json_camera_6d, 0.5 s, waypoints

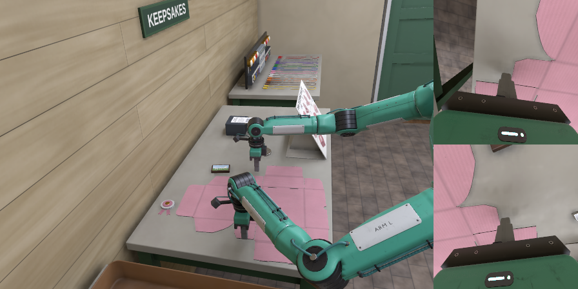R 183 109 1549, 8 88 48, 21 -48 85, 0. L 96 313 1171, 8 89 46, 21 -46 86, 0. Base. Camera 861, -8 -88 -46
{"right": {"position": [0.183, 0.109, 1.549], "rotation": [-0.974, -0.032, 0.223, 0.210, -0.481, 0.851], "gripper": 0.000}, "left": {"position": [0.096, 0.313, 1.171], "rotation": [-0.975, -0.028, 0.220, 0.208, -0.464, 0.861], "gripper": 0.000}, "base": [0.000, 0.000, 0.000]}

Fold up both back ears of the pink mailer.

{"right": {"position": [0.185, 0.127, 1.561], "rotation": [-0.974, -0.034, 0.222, 0.210, -0.482, 0.851], "gripper": 0.000}, "left": {"position": [0.099, 0.332, 1.183], "rotation": [-0.975, -0.029, 0.219, 0.207, -0.465, 0.861], "gripper": 0.000}, "base": [0.000, 0.000, 0.000]}
